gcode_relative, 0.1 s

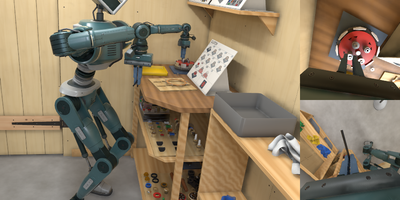R 382 -356 1027, 0 0 -100, -99 -13 0, 4. L 381 664 947, 0 0 -100, 57 -82 0, 16. Base. Camera 758 -1472 1388, -25 90 -35, 95 30 7

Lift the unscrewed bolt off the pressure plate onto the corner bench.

T1 G91 G1 X0.0 Y0.0 Z0.0 A0.0 B0.0 C0.0 S0.5
T2 G91 G1 X0.0 Y0.0 Z0.0 A0.0 B0.0 C-0.1 S0.0
